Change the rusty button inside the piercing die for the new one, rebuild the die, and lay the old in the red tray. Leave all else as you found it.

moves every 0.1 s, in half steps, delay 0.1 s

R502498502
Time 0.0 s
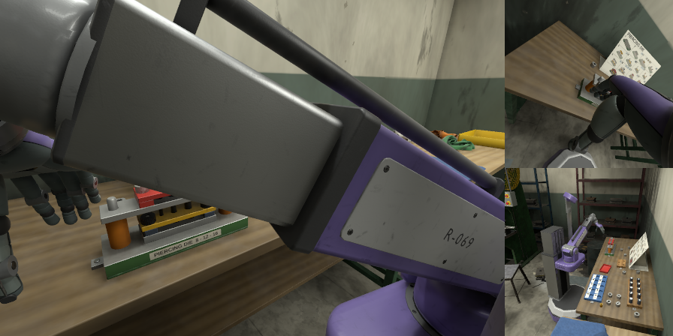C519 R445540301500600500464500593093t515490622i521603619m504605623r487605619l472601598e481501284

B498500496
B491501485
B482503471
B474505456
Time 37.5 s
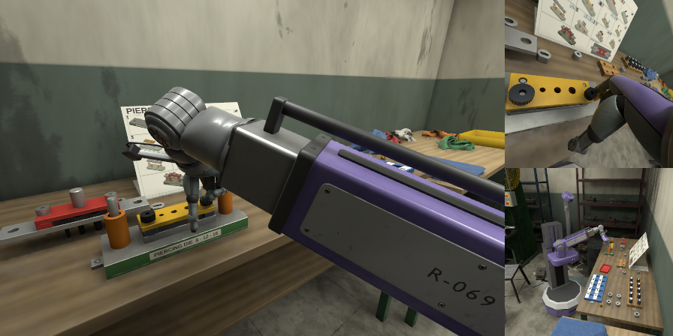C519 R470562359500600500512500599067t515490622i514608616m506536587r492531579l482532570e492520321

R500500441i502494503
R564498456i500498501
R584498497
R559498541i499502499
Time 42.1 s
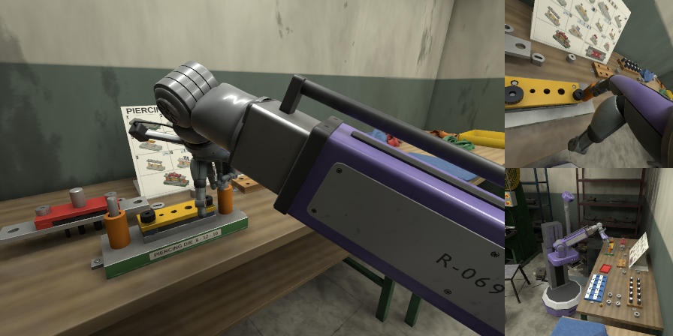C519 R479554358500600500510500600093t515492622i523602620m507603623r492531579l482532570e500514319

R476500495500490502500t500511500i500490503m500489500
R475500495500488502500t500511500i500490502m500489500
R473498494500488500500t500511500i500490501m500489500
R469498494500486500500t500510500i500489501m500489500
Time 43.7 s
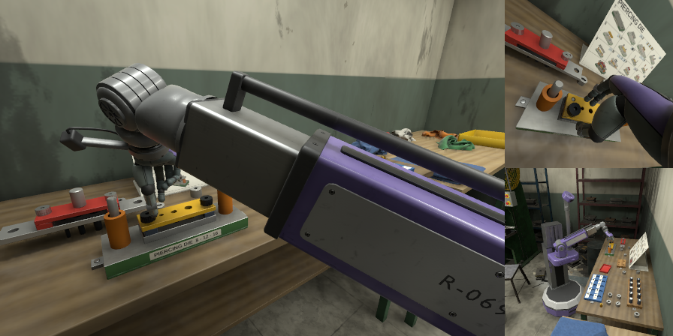C519 R452556353500600500472500596042t515519622i523576623m506576623r492531578l482532570e485514318

R484512497500494500500
R492514498
R498514500500498502500
R502514500
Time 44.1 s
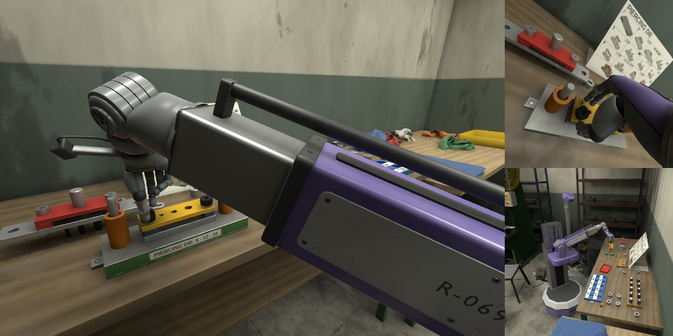C519 R449559352500600500469500595042t515519622i523576623m506576623r492531578l482532570e484516318

R502512500
R502508500
hold
R502500500
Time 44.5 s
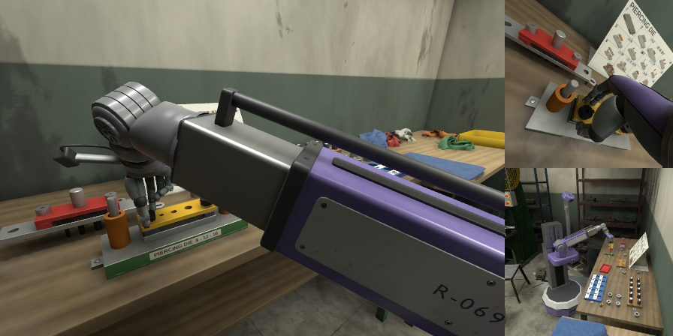C519 R449561352500600500468500595042t515519622i523576623m506576623r492531578l482532570e484518318

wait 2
Rt500503500i500497500m500496500
Rt500506500i500494500m500493500
Rt500509500i500491500m500490500
Rt500509500i500496500m500495500
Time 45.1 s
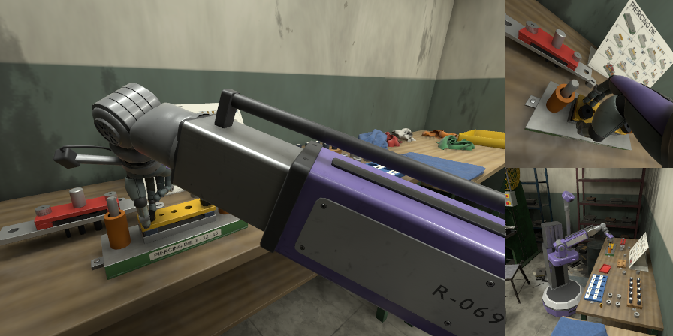C519 R449561352500600500468500595034t515523622i523572623m506571623r492531578l482532570e484518318

Rt500503500i500496500m500495500
Rt500499500i500499500m500499500
Rt500507497i500496499m500495498r500499499l501500499
Rt502517494i499492498m499491496r500499496l501500497
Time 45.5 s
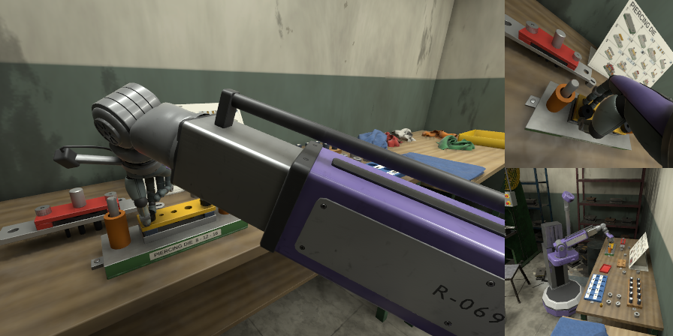C519 R449561352500600500468500595024t515527622i523566623m507566623r492531578l482532570e484518318

Rt501515496i499493499l502499496
Rt501516495i499493499r500499496l502499496
Rt501517494i499493498m500491497r500499496l502500496
R502498500t501519494i499490498m500489497r500499496l501499496
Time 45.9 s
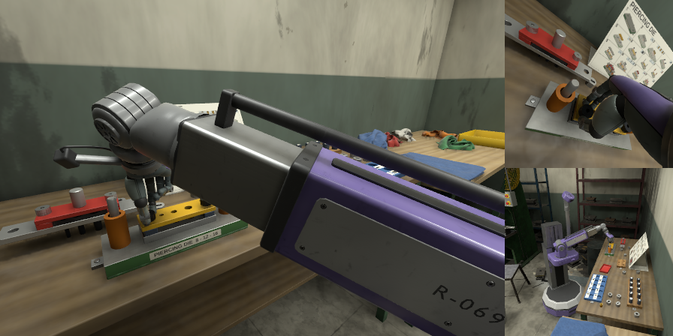C519 R449561352500600500468500595021t516529621i523565623m506565622r492530574l483531565e484518318

R502496500t501519493r500499496l501499496
R502490500500500498500t501520493i499490498m500489496r500499496l501499496
R502486500t501519494i499491498m500490496r500499496
R502482500t500516495i499493498m500491496r500499496
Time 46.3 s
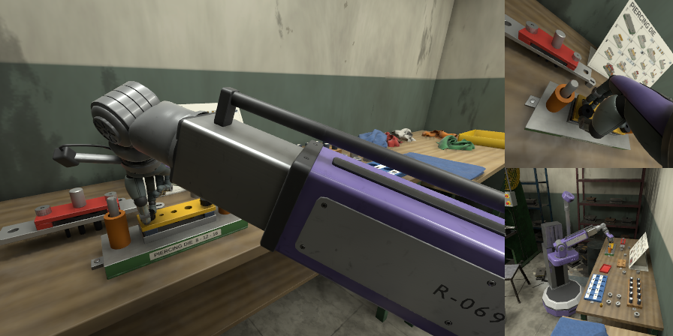C519 R449560352501600500468500595020t516529621i524564623m506564623r492529569l484530560e484517318

R502480500t500514496i499494498m500492497r500499496l500501499
R502474500t500511497i499495499m500494498r500500496l500501499
R502478500t500512496l500501499
R502486500t500514496i499494499m500493497r500500497l500501499
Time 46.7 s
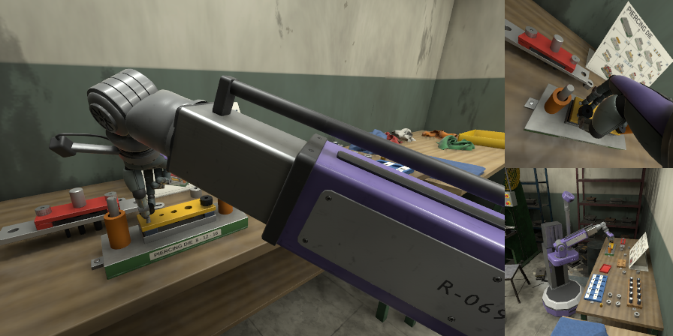C519 R449556352501600500468500595021t516529622i524565623m506565623r492528566l483530557e483514318

Rt500513496
hold
Rt500511497i499495499m500494498r499501498
R502498502t500510497
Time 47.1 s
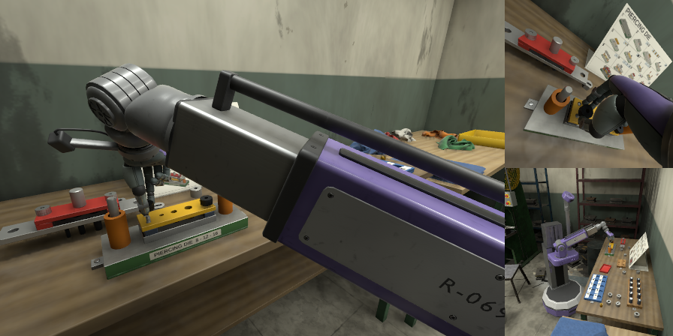C519 R449555352501600500468500595021t515529622i524565623m507565623r492528564l483531556e483513318

R503498523
R508500549
R511508576
R513516595
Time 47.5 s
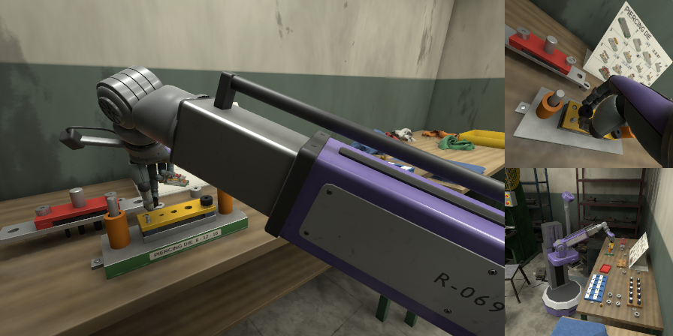C519 R450556360501600500468500595021t515529622i524565623m507565623r492529564l483531556e484514325

R513522605i499496499
R515522607
R515524605
R514528603t500511497i499494499
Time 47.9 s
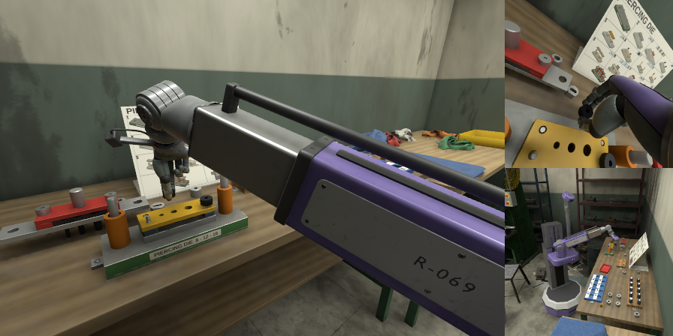C519 R452561381501600499468501595021t515529622i523565623m507565623r492529564l483531556e485517343

R512546590t500513496m499493497
R510564569m499492497
R507572538t500512496m500493497
R505568515
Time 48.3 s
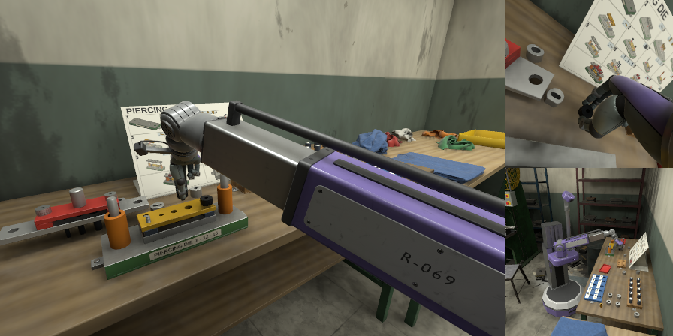C519 R454572396501600499468501595021t515529622i523565623m506565623r492529564l483531556e486527355

R502550500t500511497m500494498
R502530498502502502500i499495499
hold
hold
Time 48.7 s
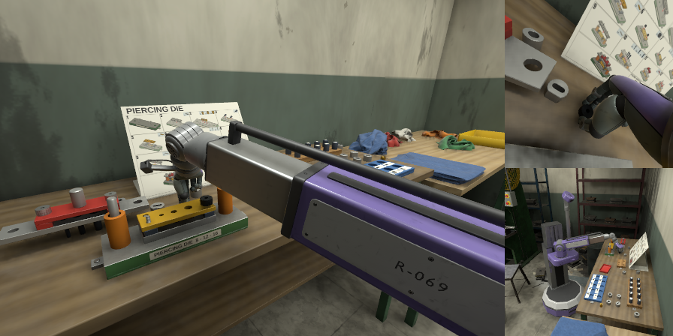C519 R454579396500600500469500595021t515529622i523565623m506565623r492529564l483531556e486533355

hold
Rt500506498i500497499m500496499r500500499
Rt501500500i501500500m501500500r500499500
R500504498t500499500i500501500m500501500r499500500
R500498498r500501500
R500482498t500499500i499501500m500502500r500501500
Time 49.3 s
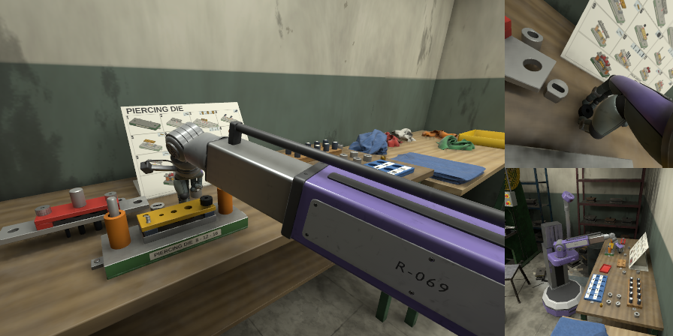C519 R454579396500600500469500595023t515528621i524566623m506566623r492529565l483531557e486533355

R502460498500498500500t500498500i500501500m500502500r500500499
R507430493500492500500t500495500i500505500m500506500r500499500l500500501
R513414484500486500500t500492500i500509500m500509500r500500505l499501504
R522420474500474500500r500500506l500500505
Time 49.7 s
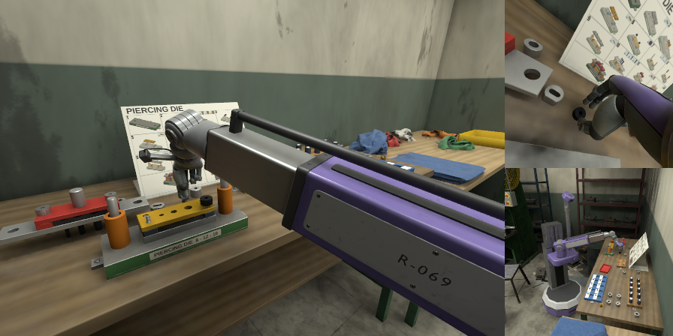C519 R455568395500600500464500593034t515523622i523572623m506572623r492528566l482531558e488523354

R530442465500466500500r499502509l500500509
R532460462500462500500r499502508l500501507
R535470460500460500500
R533476460500460500500l500501502
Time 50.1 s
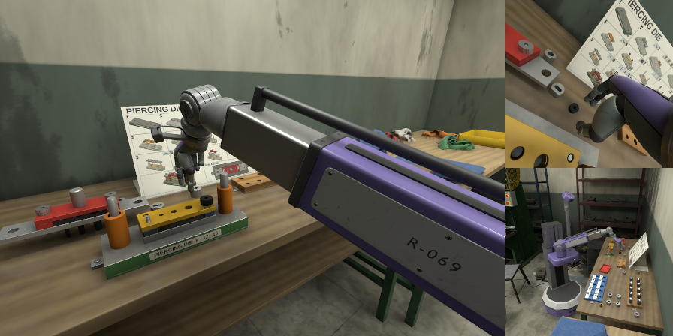C519 R461559387500600501443500582042t515519621i523576623m506576623r491530576l482532566e498516351

R533480460500460500500r500501501l500500504
R533480460498460500500
R534480462498460500500l500500502
R535482460498460500500l500500502
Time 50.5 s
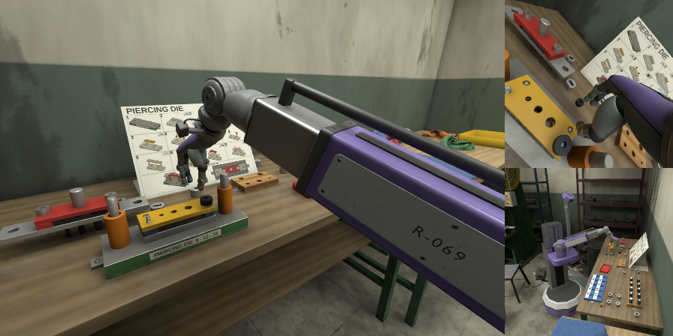C519 R467555380500600501423500564042t515519621i523576623m506576623r491532578l482532569e508514349

R535482460500460500500
R533482460500460500500
R532488462498462500500
R526510471498470500500
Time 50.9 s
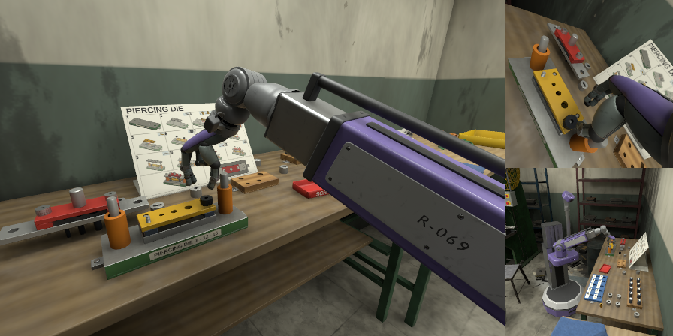C519 R473552372500600501409500541042t515519621i523576623m506576623r491532578l482532570e516512347

R518534481498480500500
R508546491498490500500
R505540497
R502524500
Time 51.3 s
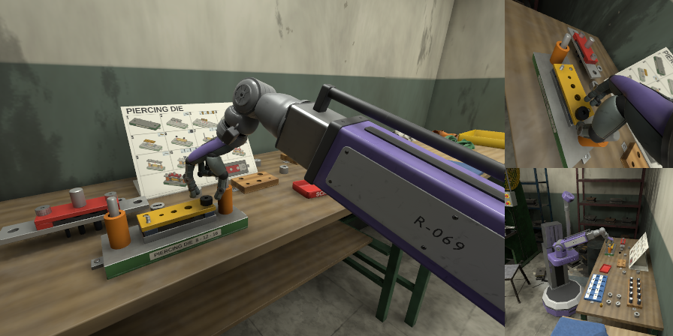C519 R475560369500600500405500532042t515519621i523576623m506576623r491532578l482532570e519518347

R502510498
hold
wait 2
R502498500t500503501i500496500m500497500
Rt500506501i500493500m500493500
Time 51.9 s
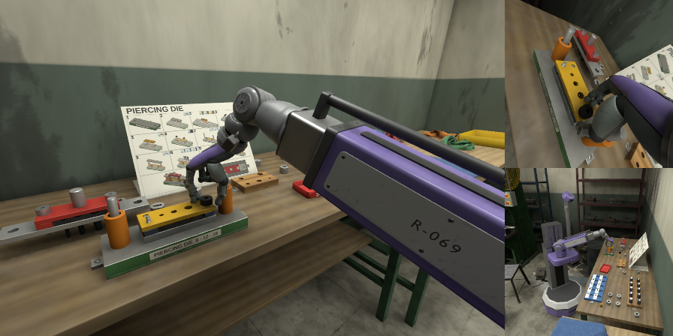C519 R475561369501600500405501532041t515519622i523575623m506575623r491532578l482532570e519519347

Rt500509500m500490500
Rt500505500i500494500m500495500
Rt500504500i500495500m500495500
Rt500504500
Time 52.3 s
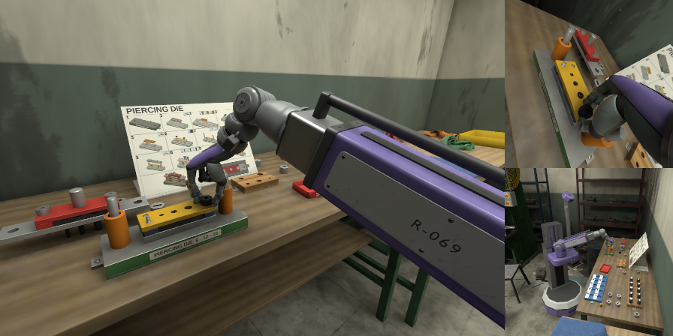C519 R475561369501600500405501532025t515527622i523567623m506567623r491532578l482532570e519519347

Rt501507498i500496499m500496499l501500500
Rt502517494i499491498m500492497r500499496l501500497
Rt502523491i499487497m499488495l502499496
Rt502520492i499488497m499489496r500499496l502499496
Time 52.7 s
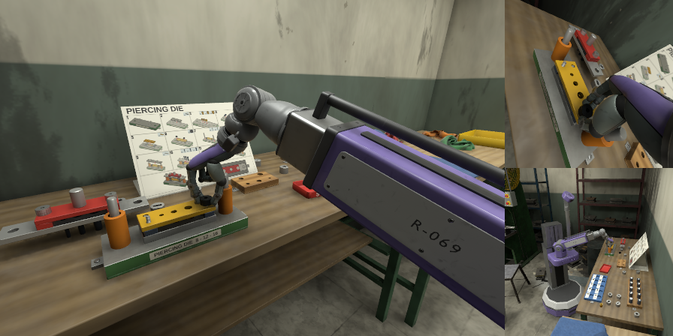C519 R475561369501600500405501532020t516530621i524565623m506565623r491531576l482531568e519519347

R502494500t501520493i498487497m500489496r500499496l502500496
R502490500t501518493i498489497r500499496l501499496
R502486498502498502500t501517494m500491497r500499496l501499496
R502484498t501515495i499492498m499492497r500499496l501499496
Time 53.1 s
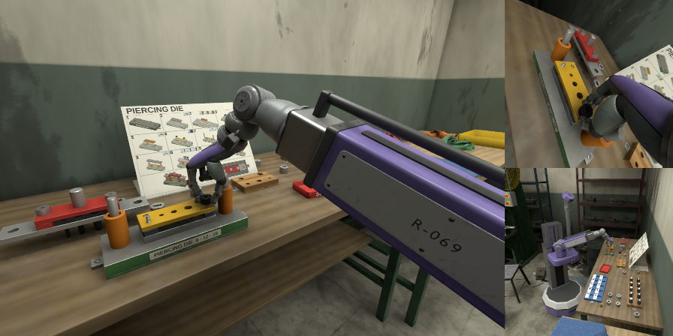C519 R475560369500600500405500532020t516529622i524564623m506564623r491530572l483530562e519518347

R502480498500500500500t501513496m499493498r500499496
R502476500t500512496i499493498r500499496
R500476500i498493499m500494498r500499496l500501499
Rt500511497i498494499r500500496l500501499
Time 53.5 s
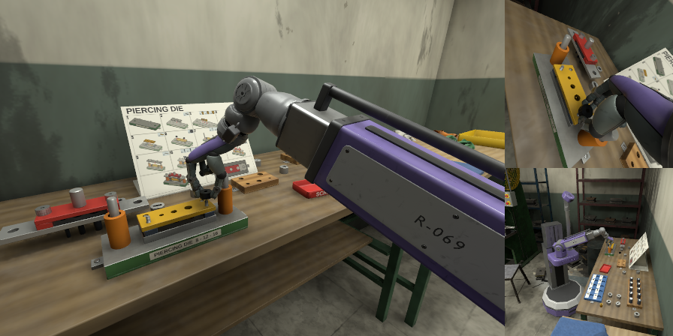C519 R475556369500600500405500532020t515529622i524565623m506564623r492528568l484530559e519515347

Rr500500496l500501499
Rt500509498i499494499m501495498r500500496l500501499
Rt500508498i500495499m501496498
R500498502t500507498i500496499m500497499r500501498l501500501
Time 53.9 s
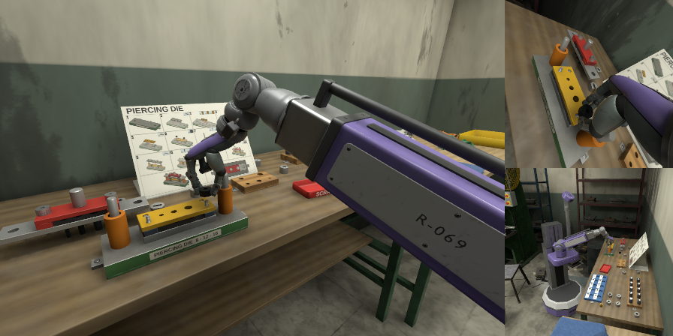C519 R475555369500600500405500532021t515528622i524564623m506564623r492528565l483531556e519514347

R485496522500498500500t500506498i499497499m500498499l501500503
R467496544t500505498r500501501l501500504
R447502571500496500500t501508498m500497499
R437510587502494502500t501512497i499494499m500494498r500500499
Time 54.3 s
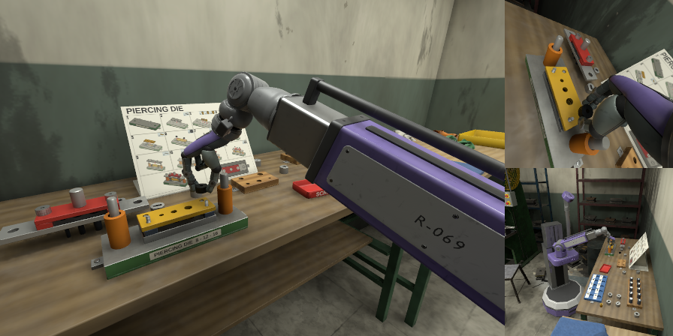C519 R469555377501600500405501531022t515528622i523565623m506565623r492529567l483531559e513514355

R441514600502494502500t501516495i499492498m500492497r500500497l501500500
R457518601500492500500t501516495i499491498r500500496l500500499
R506520593500492500500t501514495
R555520581502492502500i499492498
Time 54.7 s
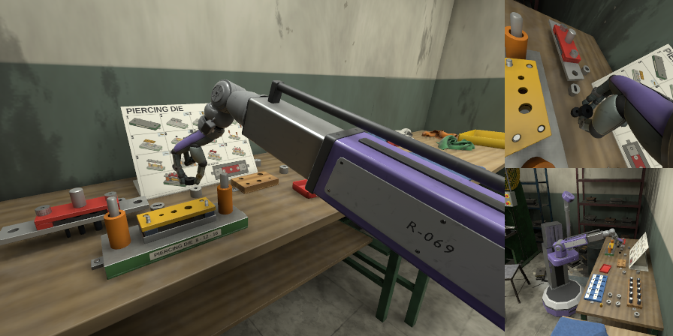C519 R461559396501600499403501526020t515529622i524565623m507564623r492529565l483531557e504516374

R597518556502494502500t501514496l501500500
R611520537502494500500
R614534523502494500500
R600550518
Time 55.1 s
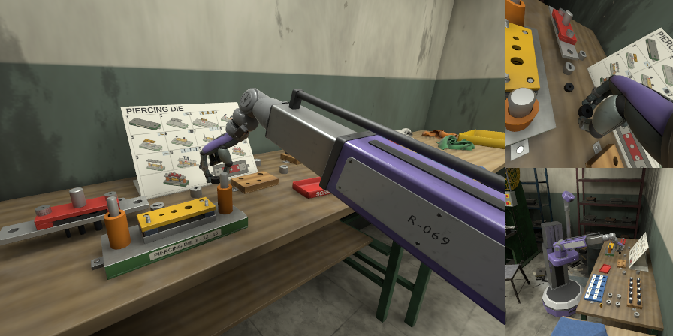C519 R481564405499600500402499521020t515529622i524564623m507564623r492529564l483531557e522521382

R563566511500498498500
R528574504t501513496i499493499m499494498
R506560501i499494499
R502538498t501512496
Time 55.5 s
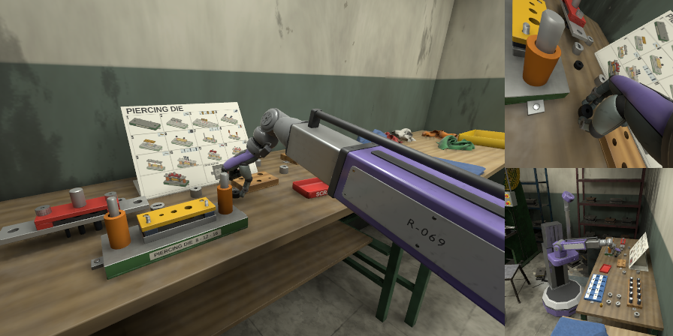C519 R489578407500600500402500520021t515529622i524564623m506564623r492529564l483531557e529532383

R502516498t501511497m500495498
Rt501509498i499495499
Rt501511497i499493499m500493498
Rt501514496i498492498m500492497
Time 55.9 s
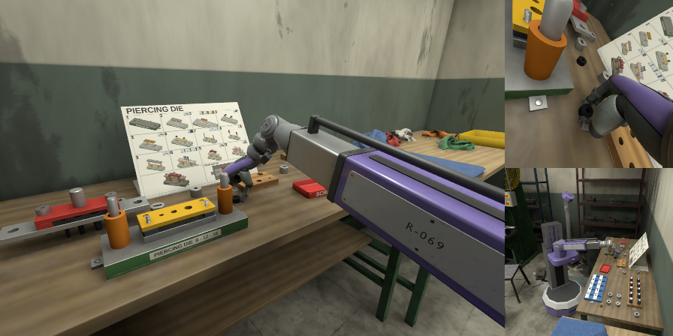C519 R489579407500600501402500520020t515529621i524565623m506565623r492529564l483531557e529533383

Ri498491498
Rt501507498i499496499m500496499r500500499
Rt501500500i501500500m500501500r500500501l500500501
R500504500t500499500i501501500r499500500l499500500
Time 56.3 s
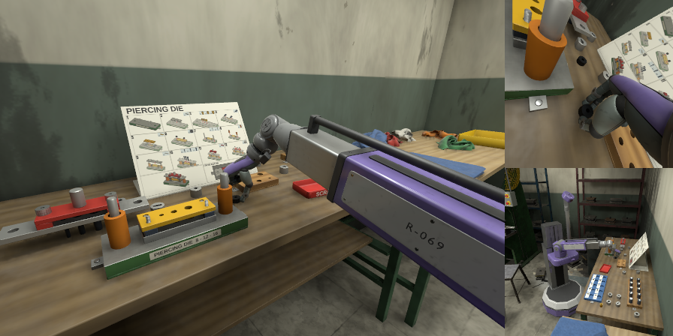C519 R489579407500600501402500520021t515529621i524565623m506564622r493529565l483531557e529533383

Ri500501500r500500499l501500500
R500492498t500499500i500501500m500502500r500500499l501500500
R500472498t500498500i500502500
R480456496500506502500t500495500i500505500m500506500r500500501l500500501
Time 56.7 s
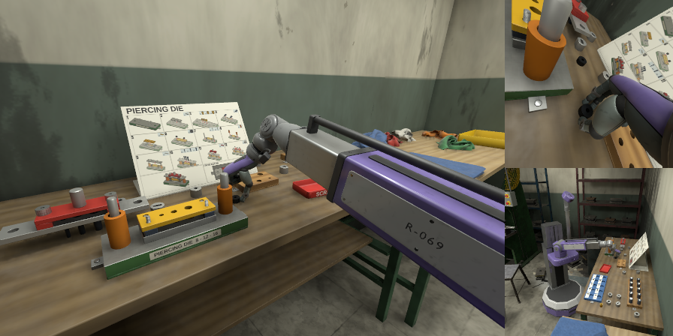C519 R489577407500600501402500520025t515527621i524567623m506567622r492529565l483531557e529532383

R444454493500516502500t500491501i499509500m500509501r500500505l500500502
R412460490502524502500t500489501i499511500m500511501r499499506l500500508
R396464489502528502500t500488500i500511499m500511500r499502509l500500510
R394464480502532502500t500489500i500511500m500511500r499502508l500500507
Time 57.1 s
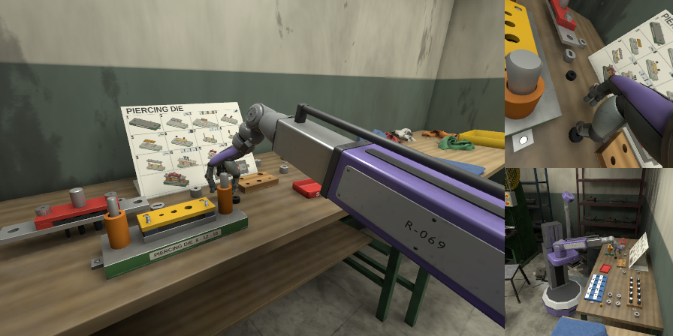C519 R474570405500600501406500534048t515516622i524579623m506579623r492529572l483530563e516525379

R398462469501536504500t500489500i500511500m500511500l500500502
R414458452503538505500r500501503l500501503
R432456435503538505500l499502504
R459456418504538503500t500499500
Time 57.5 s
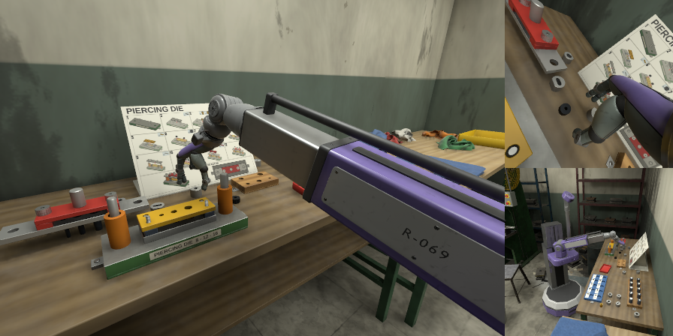C519 R456562397498600502417497556069t515505622i524590623m506589623r492531578l482531568e500519366

R485458403502538502500
R509462394502536502500l500500501
R524464391502534502500
R531478396500530502500
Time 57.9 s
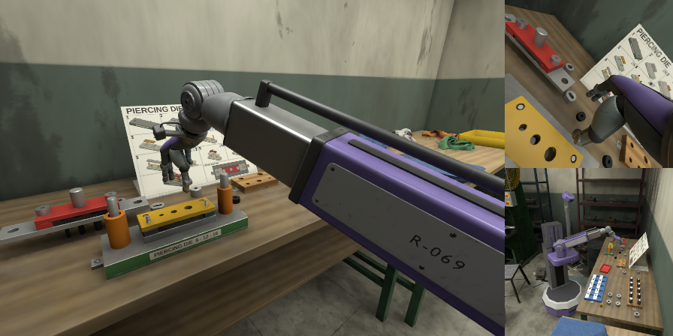C519 R456555378497600504433495574069t515505622i524590623m506589623r492531578l482532570e498514343

R532502404500528502500
R525528428500520502500
R514548462500510500500
R506552491
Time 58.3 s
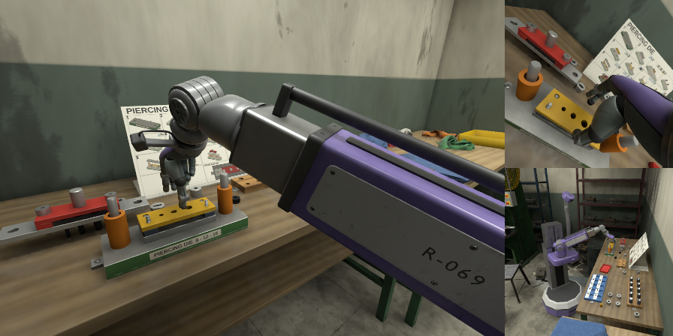C519 R460558363496600505445493583069t515505622i524590623m506589623r492531578l482532570e501518328

R502548500
R502530500
R502514500
hold
